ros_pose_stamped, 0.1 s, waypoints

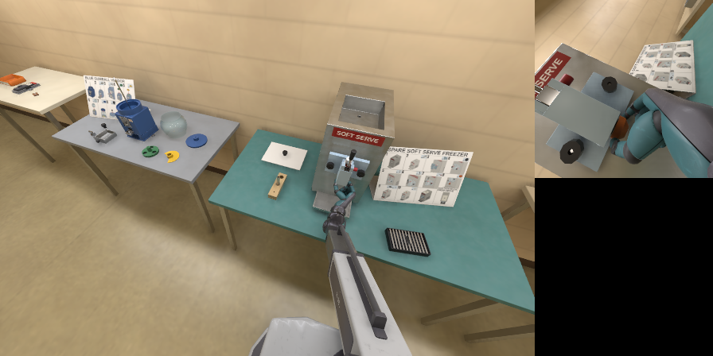R 761 107 208, 78 54 31, 56 -83 0, 17, tips 16 22 122, 16 76 123, 7 32 75, -8 29 68, -17 30 59. Base. Head 21 48. Camera 27 199 961, 62 24 -75, 36 -93 0
pose: {position: {x: 0.7608, y: 0.1070, z: 0.2084}, orientation: {x: -0.560, y: -0.173, z: -0.774, w: 0.239}}
gripper: {position: 0.0166}
thumb: {thumb_x: 0.0159, thumb_y: 0.0221, thumb_z: 0.1219}
index: {index_x: 0.0156, index_y: 0.0755, index_z: 0.1231}
middle: {middle_x: 0.0067, middle_y: 0.0319, middle_z: 0.0751}
ring: {ring_x: -0.0075, ring_y: 0.0285, ring_z: 0.0682}
little: {little_x: -0.0168, little_y: 0.0300, little_z: 0.0594}
base: {forward: 0.0000, left: 0.0000, turn_left: 0.000}
head: {pan: 0.370, tilt: 0.846}

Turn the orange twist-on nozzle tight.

pose: {position: {x: 0.7614, y: 0.1078, z: 0.2066}, orientation: {x: -0.568, y: -0.146, z: -0.785, w: 0.201}}
gripper: {position: 0.0171}
thumb: {thumb_x: 0.0168, thumb_y: 0.0231, thumb_z: 0.1215}
index: {index_x: 0.0156, index_y: 0.0765, index_z: 0.1231}
middle: {middle_x: 0.0067, middle_y: 0.0327, middle_z: 0.0767}
ring: {ring_x: -0.0076, ring_y: 0.0286, ring_z: 0.0686}
little: {little_x: -0.0158, little_y: 0.0303, little_z: 0.0592}
base: {forward: -0.0001, left: 0.0004, turn_left: 0.000}
head: {pan: 0.367, tilt: 0.846}
